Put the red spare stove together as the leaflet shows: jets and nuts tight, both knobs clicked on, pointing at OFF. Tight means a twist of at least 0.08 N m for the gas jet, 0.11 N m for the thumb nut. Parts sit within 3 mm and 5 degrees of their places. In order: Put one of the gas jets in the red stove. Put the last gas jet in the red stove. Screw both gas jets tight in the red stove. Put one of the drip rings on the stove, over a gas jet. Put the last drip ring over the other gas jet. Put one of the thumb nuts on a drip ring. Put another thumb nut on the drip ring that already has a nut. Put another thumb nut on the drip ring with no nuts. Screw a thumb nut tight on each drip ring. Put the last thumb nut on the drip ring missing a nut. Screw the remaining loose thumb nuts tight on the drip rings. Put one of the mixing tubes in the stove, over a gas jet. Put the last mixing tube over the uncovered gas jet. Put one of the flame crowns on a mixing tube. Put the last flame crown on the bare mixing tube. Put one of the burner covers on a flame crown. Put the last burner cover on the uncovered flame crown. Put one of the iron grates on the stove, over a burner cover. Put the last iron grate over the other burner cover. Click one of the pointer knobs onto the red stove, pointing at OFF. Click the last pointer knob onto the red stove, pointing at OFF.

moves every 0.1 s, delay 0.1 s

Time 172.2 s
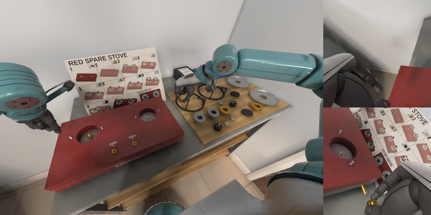C546 R519584343501600500412500548003t515534624i516558625m507545563e610536304 L409581303500600500599500483009t515470624i515437626m506456574e380535245 E477546

R441503482500457501500 L542507512500488499500e534483535
R441503482500458501500 L531505509500491500500e528487525
R448505483500463500500 L517503505e516492513
R457506486500469501500
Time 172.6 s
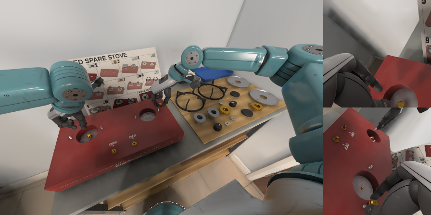C546 R495584336500600500401500489003t515534624i516558625m507545563e590534319 L425584307499600500600501499009t515470624i515437626m506456574e395527261 E477546

R470506491500478501500 L501500500500500499500
R481505494500486501500
R491503497500493500500
R498501499500498500500
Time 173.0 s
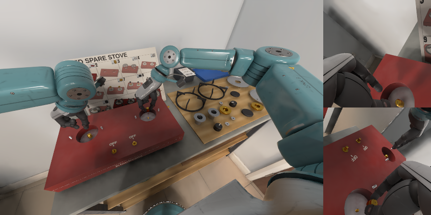C546 R483587332500600499408499461003t515534624i516558625m507545563e574537325 L426584307500600500600500499009t515470624i515437626m506456574e396526262 E477546

R500500500
hold
hold
R500507500501500500500 L499509500e501497500
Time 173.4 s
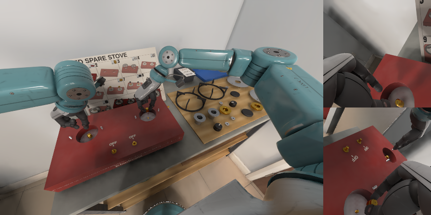C546 R483587332500600499408499461003t515534624i516558625m507545563e573538325 L426584307500600500600500499009t515470624i515437626m506456574e396526262 E477546

R500514500 L499517501e502497501
R500518500 L500521501e505496503
R500517500 L500521501e505496503
R500516500 L500520500e505496503
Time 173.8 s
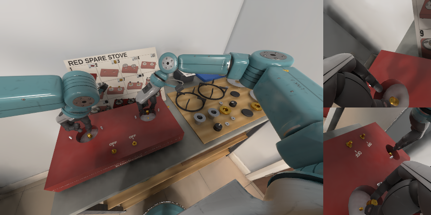C546 R483593332500600500408500461003t515534624i516558625m507545563e573540325 L426591308500600500600500499009t515470624i515437626m506456574e397525262 E477546

R500514500 L500519500e505496503
R500511500 L500516500e504499503
R500508500 L500512500
R500505500 L500507500
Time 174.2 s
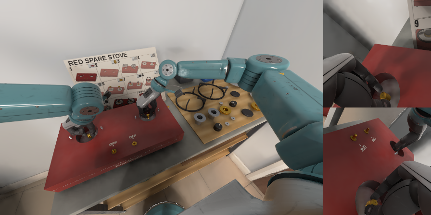C546 R483598332500600500408500461003t515534624i516558625m507545563e572542325 L426598307500600500600500499009t515470624i515437626m506456574e399524264 E477546

R500503500
hold
hold
hold
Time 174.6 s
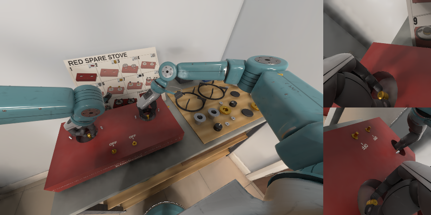C546 R483599332500600500408500461003t515534624i516559625m507545563e572543326 L426599308500600500600500499009t515470624i515437626m506456574e400525264 E477546

R500500500t501508498i501491497 Lt500496500i500504500
R500501500t502512497i502487496 Lt500494500i500506500
Rt502513496 L500501500t500494500
Ri502487495 Lt500495500i500503500
R500502500 L500501499t501496499i501506498
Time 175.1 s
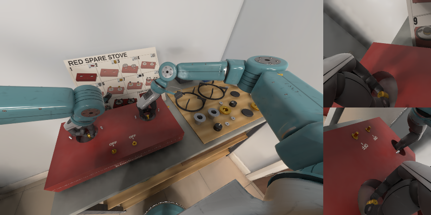C546 R483599332500600500408500461002t516535624i516558625m507545563e572543326 L425599308500600500600500499003t515466625i515440626m506456574e400525264 E477546

R500502500500503499500t500508498i501491497 L500501499500502500500t501491497i502511496m500500497
R500501501500517499500t500504499i501495499e508488498 L500501500500516500500t502486495i503516494
R500501501501532500500t500506498i501494498 L500501500500531500500t501486495m500500497
R501501501501538500500t500509497i501491497e512476496 L500500500500537500500t501485495i502515495m500500497
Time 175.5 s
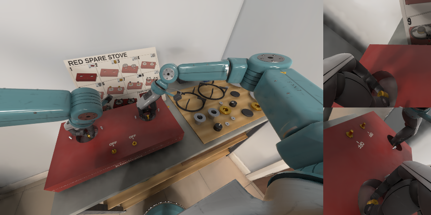C546 R483599332501600500403501476003t516534624i516558625m507545563e573541325 L425599307500600500599500484001t515465624i516441626m506456572e398525263 E477546

R500501501500538500500t500510497i501489496 L500500500500537500500t501486495m500500497
R500501501499537500500t501511497i502488496e500482498 L499501500500536500500m500500497e480494478
R501501501500538500500t500512496i502487495 L499500500500536499500i503516494m500500497
R501501501500541500500 L500500500500539499500
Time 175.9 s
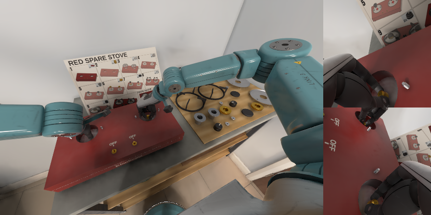C546 R483599332501600500404501529001t516535624i516558625m507545563e576533324 L425599308500600500577500436001t516465624i516442626m506456569e390522255 E477546

R501501502500545500500 L500501500500543500500t500486495m500500497e475501466
R501501502501549500500e472503506 L500501500500547500500
R501501502501552500500 L500500500500549499500m500500497
R502501502501549500500 L500500500500547499500
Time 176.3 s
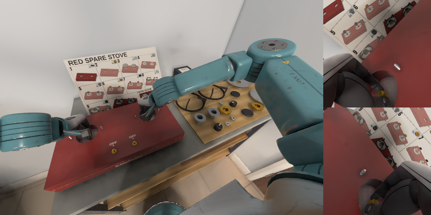C546 R482600332500600499442501582001t516535624i516558625m507545563e569534326 L425599308500600499523499403001t516465624i516442626m506456565e381522241 E477546

R502501502500545499500e459502503 L500501500500543499500e495489484
R502501501500540499500 L500501500500538499500m500499498
R502500501500533499500 L500500500500531499500
R502501500500528499500 L500500501500526500500e500502501
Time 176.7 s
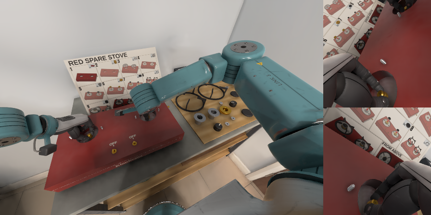C546 R483600333500600500501500600002t517535624i516557625m507545563e553535327 L425600307500600500464500407001t515464624i516441626m506455563e378518233 E477546

R502501500500526499500 L500500501500525500500e492520497
R502501500500528499500e475493496 L500500501500528500500e489536496
R502501500500534499500e470481493 L500500501500533500500e491546501
R502500500500539500500e468479490 L500500500500538500500e496545508
